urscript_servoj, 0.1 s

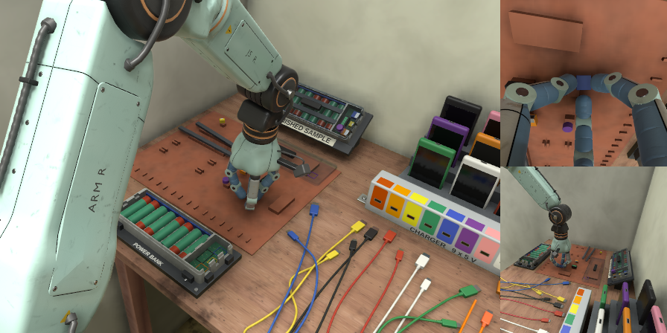R joints 36 23 103 17 46 -159, 392 -266 19, 6 7 -100, -38 92 4, 17, tips 0 -17 147, 14 8 147, -14 8 147. Torso joints 150. Camera -254 -161 608, 78 -12 -62, -13 -99 4
servoj([0.6247, 0.4028, 1.7975, 0.2883, 0.7941, -2.7787])
rq_move(225)
set_thumb([0.000, -0.017, 0.147])
set_index([0.014, 0.008, 0.147])
set_middle([-0.014, 0.008, 0.147])
set_torso([0.150])

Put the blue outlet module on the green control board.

servoj([0.6234, 0.3864, 1.7893, 0.2706, 0.8188, -2.7470])
rq_move(255)
set_thumb([0.000, -0.014, 0.146])
set_index([0.011, 0.006, 0.145])
set_middle([-0.011, 0.006, 0.146])
